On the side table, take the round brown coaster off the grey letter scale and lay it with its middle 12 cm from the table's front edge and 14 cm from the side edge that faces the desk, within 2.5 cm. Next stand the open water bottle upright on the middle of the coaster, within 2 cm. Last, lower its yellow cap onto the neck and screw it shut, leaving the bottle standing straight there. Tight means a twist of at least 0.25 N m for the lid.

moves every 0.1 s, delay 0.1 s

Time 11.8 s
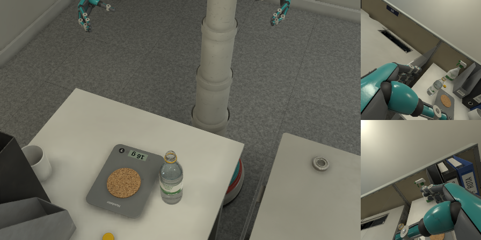C550 R454634446573516434433505426063t510492581i514569582m503570583r492570580l481569568e476610516 L558638462412525460455479587063t510508581i514431582m503430583r492430580l481431568e604611536

hold
R500500500501500500500
R499503498503501500500
R497507495508502501500
R494511491513505502500e493497498
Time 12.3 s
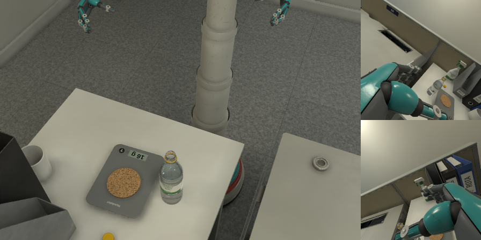C550 R454635446573519434432507427063t510492581i514569582m503570583r492570580l481569568e476610516 L558638461412525460455479587063t510508581i514431582m503430583r492430580l481431568e604611535

R491514488516507504500e491496496
R488516485517510507500e488495495
R486515482515511510500e486493493
R488511478511511513500e485494489
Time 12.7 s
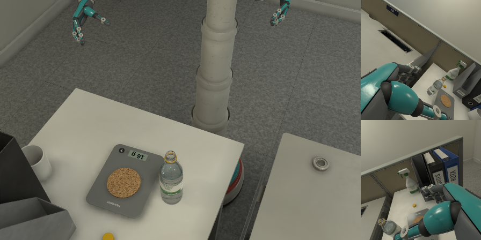C550 R449642440563539433423517438063t510492581i514569582m503570583r492570580l481569568e472608515 L558638461412525460455479587063t510508581i514431582m503430583r492430580l481431568e604611535

R496508472506507515500e487497485
R509508466502501515500e489503478
R524513460502492514500e493509470
R537521455506484514500e498513461
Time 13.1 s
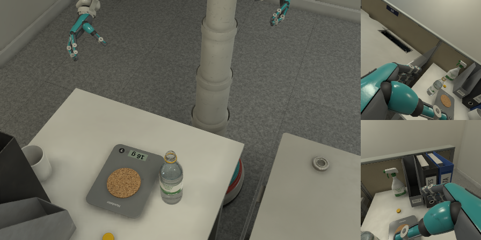C550 R450647427549556433417505444063t510492581i514569582m503570583r492570580l481569568e466608508 L558638461412525460455479587063t510508581i514431582m503430583r492430580l481431568e604611535

R543525453510480515500e503515453
R541524455512479518500e506512451
R531517458513482522500e507506451
R518508461512486526500e507500453
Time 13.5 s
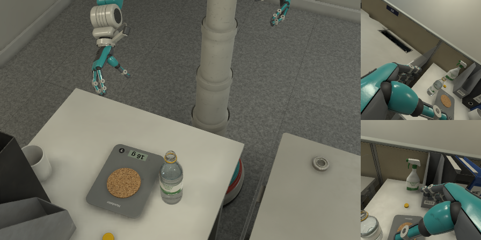C550 R466657408549575456436497423063t510492581i514569582m503570583r492570580l481569568e467613490 L558638461412525460455479587063t510508581i514431582m503430583r492430580l481431568e604611535

R506499463509490528500e506496457
R496491466506494529500e505492461
R488484469504497528500e505490466
R484479473502500526500e504489472
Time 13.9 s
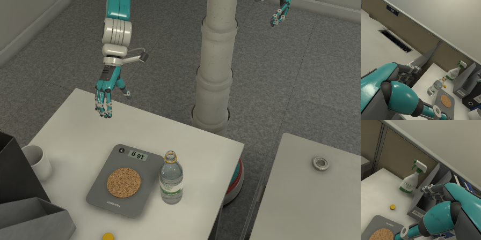C550 R467657393519594471450484415063t510492581i514569582m503570583r492570580l481569568e470612472 L558638461412525460455479587063t510508581i514431582m503430583r492430580l481431568e604611536

R483478478500502522500e503489477
R484479484499502518500e503490483 L501499502
R488482489499502514500e502493488
R493488494499502509500e502496492
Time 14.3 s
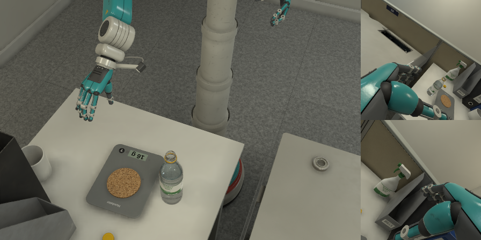C550 R459649384490595472455470416063t510492581i514569582m503570583r492570580l481569568e471607462 L558638461412525460455479587063t510508581i514431582m503430583r492430580l481431568e604611536

R497494499
R500498502500500501500
R501499502
hold
hold
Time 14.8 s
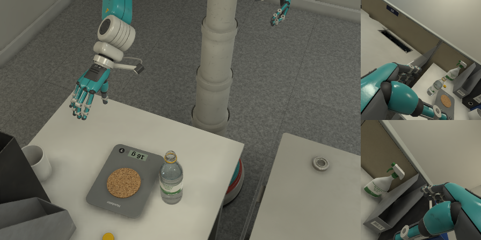C550 R458647382484595471456467416063t510492581i514569582m503570583r492570580l481569568e471606460 L558638461412525460455479587063t510508581i514431582m503430583r492430580l481431568e604611536

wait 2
R501498503
hold
R501499503
hold
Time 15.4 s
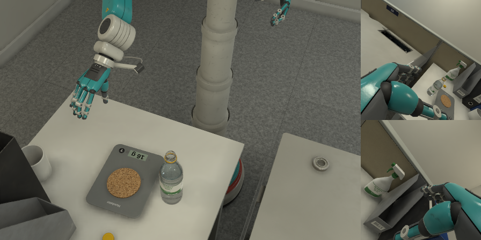C550 R458646383485595471456467416063t510492581i514569582m503570583r492570580l481569568e471606460 L558638461412525461455479587063t510508581i514431582m503430583r492430580l481431568e604611536

R501499502
hold
Rt511499499i500498500m500493500r500493500l500495503
Rt522499498i500493502m500483500r500486501l499491504
Rt520499497i500492501r500487501
Rt517500496i500491501r500490500l500494502
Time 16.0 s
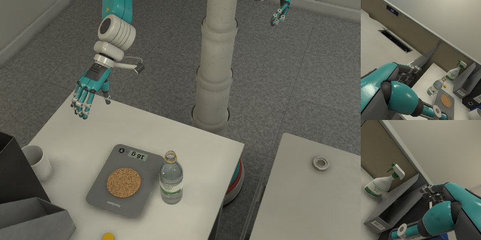C550 R458646383485595471456467416063t520492581i514567583m503562583r492563581l481564570e471606461 L558638461412525461455479587063t510508581i514431582m503430583r492430580l481431568e604611536

Rt518501494r500495499l501495501
Rt517502493i500494499l501495500
Rt517503491i500494499
Rt517504489
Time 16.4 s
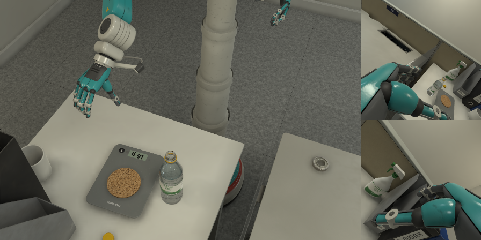C550 R458646383485595471456467416053t544492574i514557584m503553583r492553580l481556572e471606461 L558638461412525461455479587063t510508581i514431582m503430583r492430580l481431568e604611536

Rt515504489
Rt514505487
Rt513506485
Rt512507484
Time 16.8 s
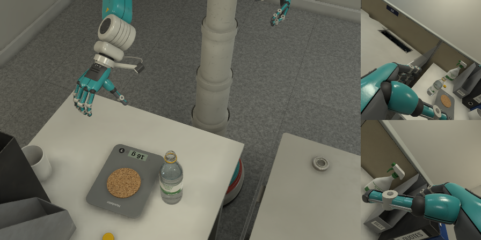C550 R458646383485595471456467416046t564497561i514553583m503553583r492553580l482555572e471606461 L558638461412525461455479587063t510508581i514431582m503430583r492430580l481431568e604611536

hold
hold
R501500502 L501501502
R501503502e502505499 L501504502e499505500
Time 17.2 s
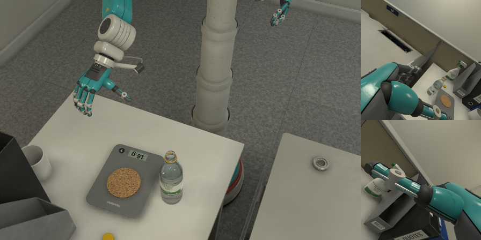C550 R458646383485595471456467416039t575504545i514553583m503553583r492553580l482555572e471606461 L558638461412525461455479587063t510508581i514431582m503430583r492430580l481431568e604611536

R501507502e503511500 L500508502e499509500
R501511502e503515500 L500512502e499514500
R500514501e503518499 L501515501e499517500
R500518501e503521499 L501518501e499520500
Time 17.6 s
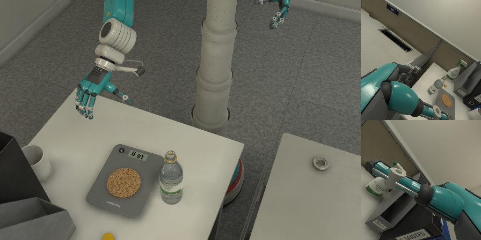C550 R458650383485595471456468416039t576504545i514553583m503553583r492553580l482555572e472610461 L558642461412525461455479587063t510508581i514431582m503430583r492430580l481431568e604614536

R501521501e503523499 L501522501e499522500
R501524502e504525499 L501525502e498523500
R501524502e505525499 L500525502e498523500
R501523502e504524499 L500523502e498523499
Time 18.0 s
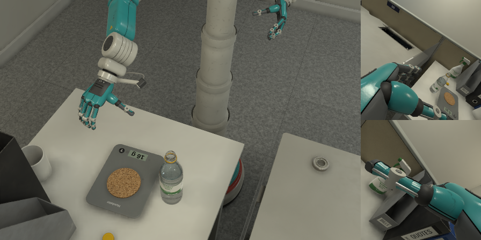C550 R458659383485595471456467416038t576504545i514553583m503553583r492553580l482555572e473620461 L558651461412525460455479587063t510508581i514431582m503430583r492430580l481431568e603623536

R500521502e502523499 L500522502e500522499
R500520502e501522499 L501521502e500522499
R501520502e502522499 L501521501e500522499
R501521501e502522499 L501521501e499522499
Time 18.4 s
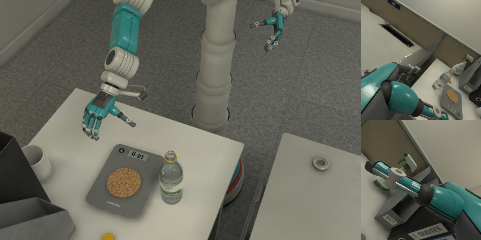C550 R458669383485595471456467416038t576504545i514553583m503553583r492553580l482555572e474629461 L558661461412525461455479587063t510508581i514431582m503430583r492430580l481431568e602633537

R500520501e501522499 L500520501e500522500
R500520501e501523499 L500521502e500522500
R501521502e502524499 L501522502e500522499
R501521502e502523500 L501521501e500522499
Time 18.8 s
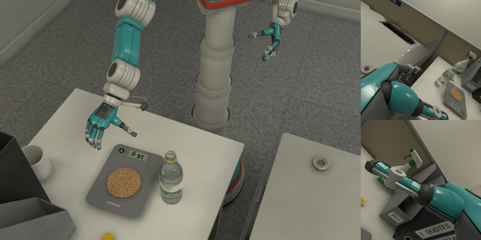C550 R458678383485595471456467416038t576504545i514553583m503553583r492553580l482555572e474639461 L558670461412525461455479587063t510508581i514431582m503430583r492430580l481431568e602642537

R501519502e501522499 L501520501e500521499
R500519501e501521499 L500520501e500521499
R500519501e501522499 L500520502e500521500
R500521502e502523499 L500521502e500522500
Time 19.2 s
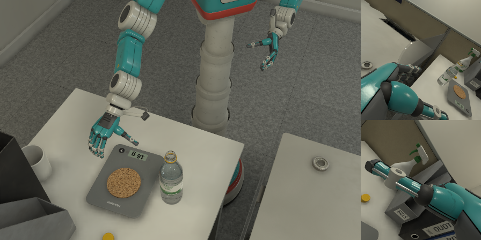C550 R458687383485595471456467416038t576504545i514553583m503553583r492553580l482555572e475648461 L558679461412525461455479587063t510508581i514431582m503430583r492430580l481431568e602651537

R501521502e501523500 L501521501e500522499
R501521502e502523499 L501522501e500522499
R501520501e502522499 L500521501e500522499
R501519501e501522499 L500520502e500521500
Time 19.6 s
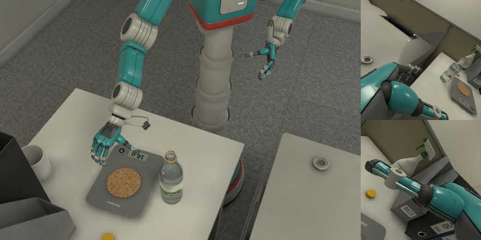C550 R458696383485595471456467416038t576504545i514553583m503553583r492553580l482555572e475658461 L558688461412525461455479587063t510508581i514431582m503430583r492430580l481431568e602660537

R500520501e501522499 L500521502e500521500
R500520502e501522499 L501520501e500521500
R501520502e501522499 L501520501e500521499
R501520501e502522499 L500521501e500521499
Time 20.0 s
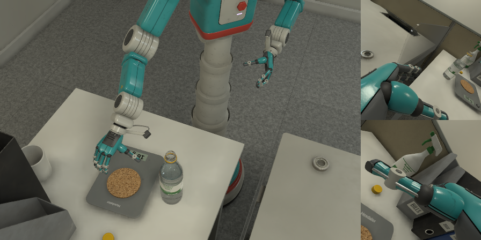C550 R458705383485595471456467416038t576504545i514553583m503553583r492553580l482555572e475667461 L558697461412525461455479587063t510508581i514431582m503430583r492430580l481431568e601669537

R500520501e502522499 L500521502e500521499
R500520501e501522499 L501520501e500521500
R500520502e501523499 L501521501e500522500
R500520502e501523499 L500521501e500522499
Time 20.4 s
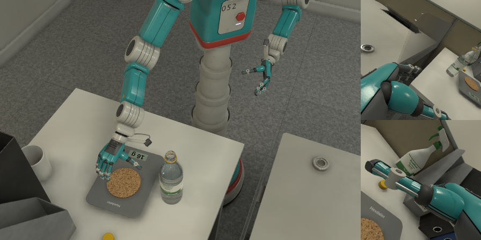C550 R458714383485595471456467416038t576504545i514553583m503553583r492553580l482555572e476677461 L558705461412525461455479587063t510508581i514431582m503430583r492430580l481431568e601677537

R501519501e501523499 L500520502e500521500
R501520501e502523499 L500521502e500522500
R501520501e502523499 L501521501e500522500
R500519501e502523499 L501520501e500522499
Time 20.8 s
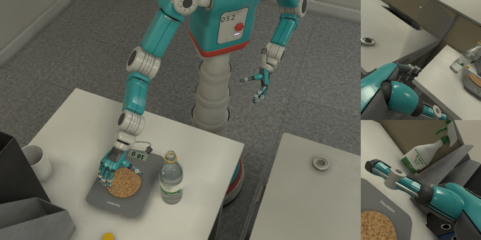C550 R458722383485595471456468416038t576504545i514553583m503553583r492553580l482555572e476686461 L558714461412525461455479587063t510508581i514431582m503430583r492430580l481431568e601686537

R500517501e501523500 L500517501e500521500
R501513501e500521500 L500514501e500520501
R501510502e501515500 L500510501e499514501
R500505502e502509499 L500506501e499508500
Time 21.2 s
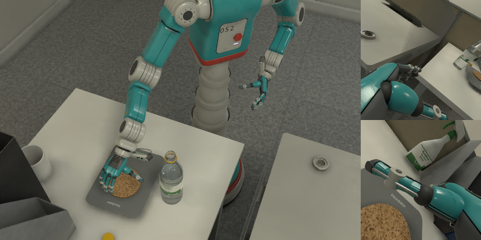C550 R458730383485595471456468416038t576504545i514553583m503553583r492553580l482555572e476696461 L558722461412525461455479587063t510508581i514431582m503430583r492430580l481431568e601695538

R500502502 L501503501e500503499
hold
hold
hold
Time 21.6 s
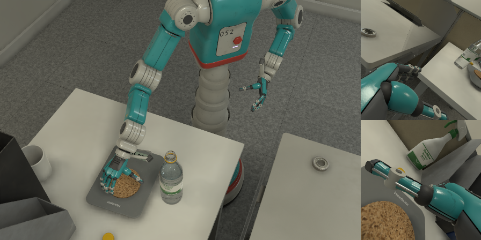C550 R458731383485595471456467416038t576504545i514553583m503553583r492553580l482555572e477698462 L558723461412525460455479587063t510508581i514431582m503430583r492430580l481431568e601697538

R499509499
R497517496
R498519497
R500516500
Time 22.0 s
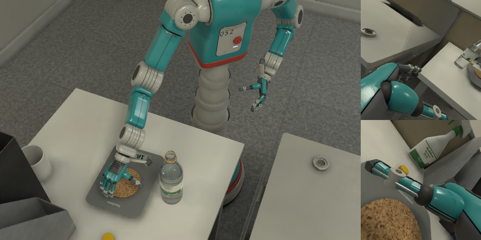C550 R457736382485595471456467416038t576504545i514553583m503553583r492553580l482555572e478698460 L558723461412525461455479587063t510508581i514431582m503430583r492430580l481431568e601697538

R504510506
R506505512
R509501518
R511500522
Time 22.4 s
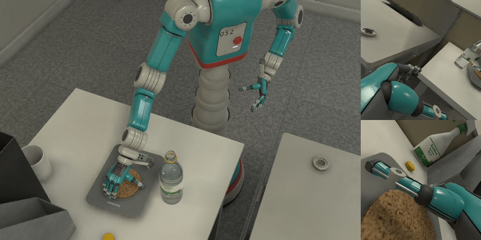C550 R459740385485595471456467416038t576504545i514553583m503553583r492553580l482555572e480700460 L558723461412525461455479587063t510508581i514431582m503430583r492430580l481431568e601697538

R513499524
R513499525
R513499526
R513500526
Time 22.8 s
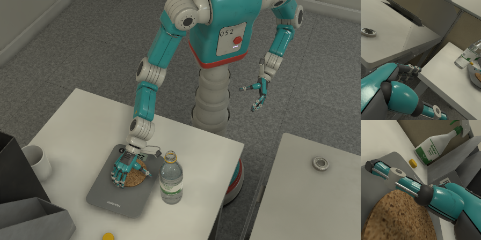C550 R464740394485595471456467416039t576504545i514553583m503553583r492553580l482555572e480704471 L558724461412525461455479587063t510508581i514431582m503430583r492430580l481431568e601697538

R513500525
R513500524
R512499522
R510499519
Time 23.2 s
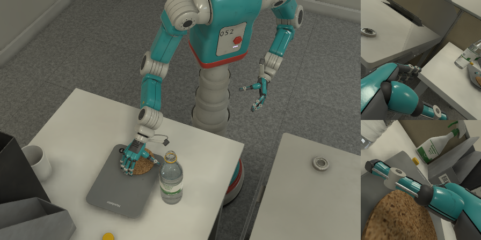C550 R469740404485595471456467416039t576504545i514553583m503553583r492553580l482555572e482707482 L558724461412525461455479587063t510508581i514431582m503430583r492430580l481431568e601697538

R506499512
hold
hold
hold
hold
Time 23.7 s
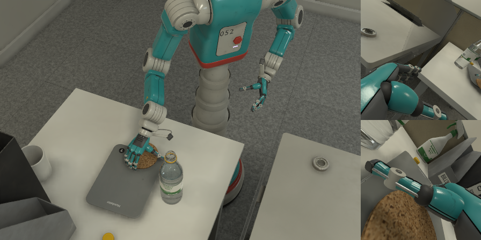C550 R471740408485595471456467416038t576504545i514553583m503553583r492553580l482555572e483707487 L558724461412525461455479587063t510508581i514431582m503430583r492430580l481431568e601697538

hold
R500500500
hold
hold
R499500501
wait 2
Re493497499
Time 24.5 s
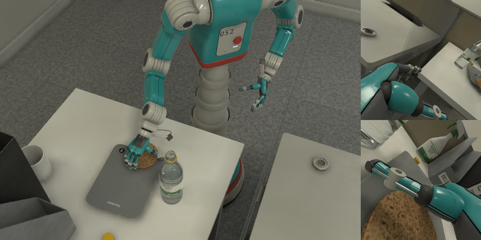C550 R471740408485595471456467416038t576504545i514553583m503553583r492553580l482555572e483707487 L558724461412525461455479587063t510508581i514431582m503430583r492430580l481431568e601697538

Re482492498
Re475488495
Re473485493
Re474483491
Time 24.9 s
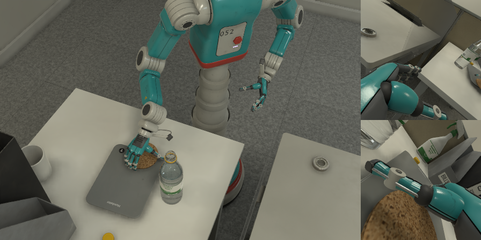C550 R471740408484595471456467416038t576504545i514553583m503553583r492553580l482555572e477704486 L558724461412525461455479587063t510508581i514431582m503430583r492430580l481431568e601697538

R501498501t495497508i500495500m500495500r500495500l500495500e476482490
R501488502t479493524e481484494
R501478504498499500500t460495533i500495500m500495500r500495500l500495500e486488502
R506478517490497504500t444502528i500497500m500496500r500497500l500497500e497496522
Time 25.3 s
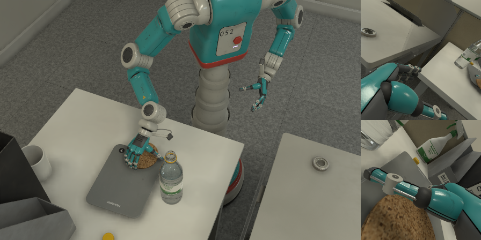C550 R471738408485595471456467416038t569501555i514549583m503550583r492550580l482551572e468697483 L558724461412525461455479587063t510508581i514431582m503430583r492430580l481431568e601697538

R511484531481496508500t454506515i500498500r500498500e510504543
R513491540476495511500t473510504e522506553
R513496542475494512500t490508500e528504552
R513504540477494511500t497508499e528502542
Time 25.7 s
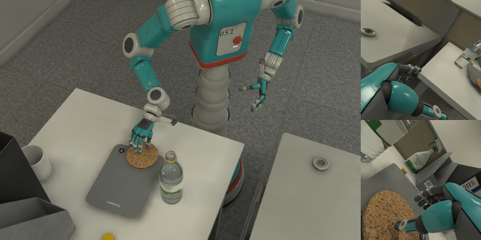C550 R474731418478584450464445424032t513504583i514546583m503546583r492547580l481548572e470697498 L558724461412525461455479587063t510508581i514431582m503430583r492430580l481431568e601697538

R513510536479494510500t499507500e519500525
R510517521486495507500t500510498i500494498m500497499e509503505
R504522505493497503500t500504500i500499500m500501500
R497518491t501512497i500495499m500498499
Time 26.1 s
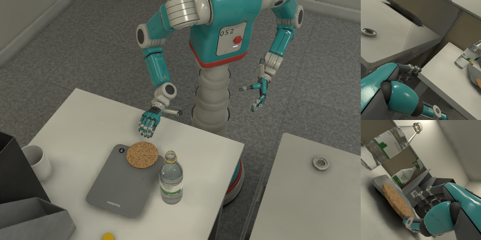C550 R479735432473563427478423441021t510514582i514545582m503545583r492547580l482548572e478698509 L558723461412525460455479587063t510508581i514431582m503430583r492430580l481431568e601697538

R494508484t500500501i500503501m500502501
R493502483
R493500485
R495499490
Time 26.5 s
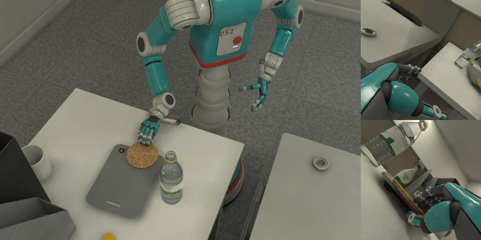C550 R478740426473562426479421442017t510518582i514544583m503546583r492547580l482548572e478701503 L558724461412525461455479587063t510508581i514431582m503430583r492430580l481431568e601697538

hold
hold
hold
Rt500506500i500495500m500494500r500495500l500495500
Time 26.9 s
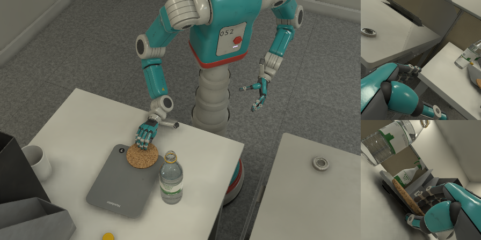C550 R476740424473562426479421442019t510516582i514545583m503546583r492547580l482548572e478702501 L558724461412525460455479587063t510508581i514431582m503430583r492430580l481431568e601697538

hold
Rt500506500i500495500m500494500r500495500l500495500
Rt500503499i500499500m500497499r500493500l500493500
R500500501t501509497i500496499m500496498
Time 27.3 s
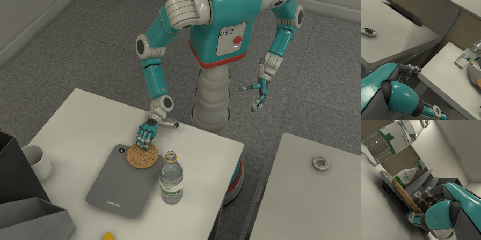C550 R476740424473562426479421442014t510519583i514542583m503543584r492541580l481543572e478702501 L558724461412525461455479587063t510508581i514431582m503430583r492430580l481431568e601697538

Rt501514495i500493497m500494497
R500495501t501516494i500492497r500496499
R500484501t501514495m501494497r501495498
R500473501t501511497r501494497
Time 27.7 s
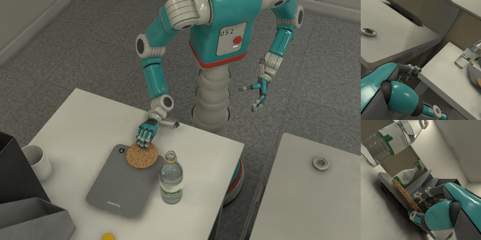C550 R477738424473561426479421442007t510524581i514541582m502542583r491540581l481537572e478702501 L558724461412525461455479587063t510508581i514431582m503430583r492430580l481431568e601697538

R501466501500499500500t500508497i499492497
R510467500500498500500m500497499r500497499
R525473498500495500500t500508497i499493497m500498500r500499500l500499500
R539482497501492500500
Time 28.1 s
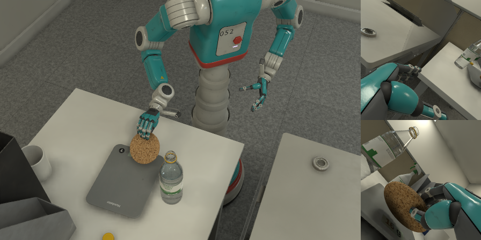C550 R480725424475562426480421441002t511526580i514539582m503538581r492536579l481537572e477699507 L558724461412525461455479587063t510508581i514431582m503430583r492430580l481431568e601697538

R548491497501491499500i500493498
R552497497501490499500r500498499e511510491
R554500496501490500500e510511487
R547505497501491500500e510511485
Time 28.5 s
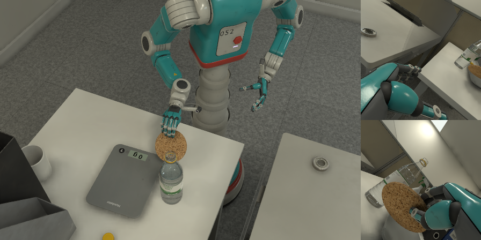C550 R500722422485563424488423438002t511526581i514539582m503538582r492536580l481536572e482702506 L558724461412525460455479587063t510508581i514431582m503430583r492430580l481431568e601697538

R532514498501493499500e508509487
R517521500e505506490
R506523503501498500500
R501519504
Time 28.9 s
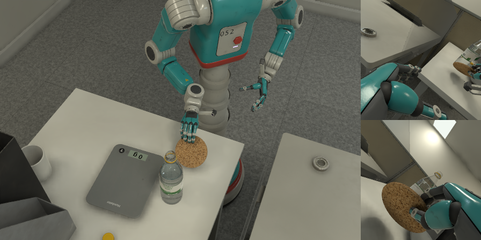C550 R513729421491564424492423436002t511526581i514539582m503538582r492536579l481536572e486705501 L558724461412525460455479587063t510508581i514431582m503430583r492430580l481431568e601697538

hold
hold
R500500501
hold
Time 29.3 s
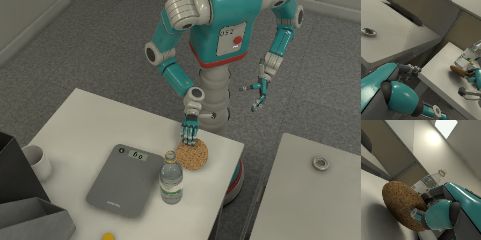C550 R513732422492565424493424436002t511526581i514538582m503538582r492536579l481536572e486706500 L558724461412525460455479587063t510508581i514431582m503430583r492430580l481431568e601697538

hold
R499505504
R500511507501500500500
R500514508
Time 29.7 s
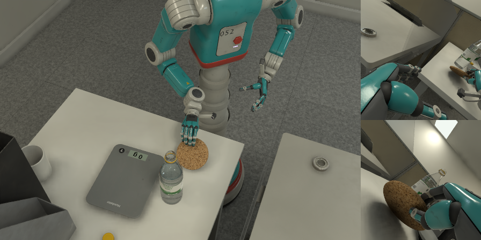C550 R513734423492565424493424435002t511526581i514538582m503538582r492536579l481536572e486706500 L558724461412525461455479587063t510508581i514431582m503430583r492430580l481431568e601697538

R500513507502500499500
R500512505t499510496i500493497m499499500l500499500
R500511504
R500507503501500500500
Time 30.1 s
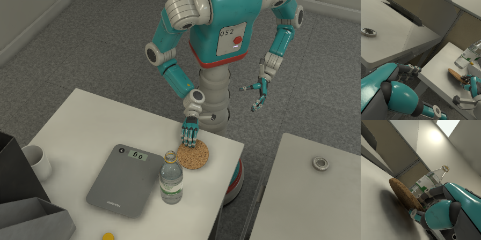C550 R513739425492566426493425434004t510525581i514539582m503539583r492536580l481536572e486706500 L558724461412525461455479587063t510508581i514431582m503430583r492430580l481431568e601697538

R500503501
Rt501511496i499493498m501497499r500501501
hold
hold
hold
